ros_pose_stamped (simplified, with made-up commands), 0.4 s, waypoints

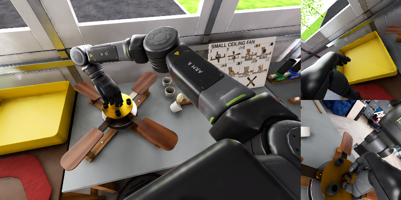R 440 -68 169, -9 -2 -100, -96 -28 9, 18, tips 16 23 124, 16 69 125, 7 44 69, -10 40 60, -22 40 55. L 447 352 324, 0 0 -100, -100 0 0, 96, tips 15 12 123, 21 -106 124, 4 -106 125, -13 -107 122, -28 -104 102. Base. Head -28 52. Camera 62 -32 642, 54 -29 -79, -47 -88 1
right_pose: {position: {x: 0.4405, y: -0.0677, z: 0.1691}, orientation: {x: 0.799, y: -0.600, z: -0.030, w: 0.034}}
right_gripper: {position: 0.0184}
right_thumb: {thumb_x: 0.0156, thumb_y: 0.0231, thumb_z: 0.1240}
right_index: {index_x: 0.0158, index_y: 0.0688, index_z: 0.1249}
right_middle: {middle_x: 0.0065, middle_y: 0.0444, middle_z: 0.0689}
right_ring: {ring_x: -0.0099, ring_y: 0.0402, ring_z: 0.0603}
right_little: {little_x: -0.0220, little_y: 0.0403, little_z: 0.0547}
left_pose: {position: {x: 0.4467, y: 0.3524, z: 0.3241}, orientation: {x: 0.707, y: -0.707, z: 0.000, w: 0.002}}
left_gripper: {position: 0.0960}
left_thumb: {thumb_x: 0.0150, thumb_y: 0.0120, thumb_z: 0.1231}
left_index: {index_x: 0.0211, index_y: -0.1057, index_z: 0.1242}
left_middle: {middle_x: 0.0040, middle_y: -0.1062, middle_z: 0.1253}
left_ring: {ring_x: -0.0125, ring_y: -0.1069, ring_z: 0.1215}
left_little: {little_x: -0.0281, little_y: -0.1044, little_z: 0.1022}
base: {forward: 0.0000, left: 0.0000, turn_left: 0.000}
head: {pan: -0.488, tilt: 0.909}

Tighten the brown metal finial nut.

right_pose: {position: {x: 0.4413, y: -0.0695, z: 0.1691}, orientation: {x: 0.986, y: -0.158, z: -0.009, w: 0.042}}
right_gripper: {position: 0.0183}
right_thumb: {thumb_x: 0.0150, thumb_y: 0.0233, thumb_z: 0.1240}
right_index: {index_x: 0.0155, index_y: 0.0701, index_z: 0.1249}
right_middle: {middle_x: 0.0066, middle_y: 0.0435, middle_z: 0.0740}
right_ring: {ring_x: -0.0100, ring_y: 0.0402, ring_z: 0.0632}
right_little: {little_x: -0.0209, little_y: 0.0395, little_z: 0.0581}
left_pose: {position: {x: 0.4466, y: 0.3519, z: 0.3245}, orientation: {x: 0.707, y: -0.707, z: 0.000, w: 0.001}}
base: {forward: -0.0001, left: 0.0000, turn_left: 0.000}
head: {pan: -0.486, tilt: 0.907}
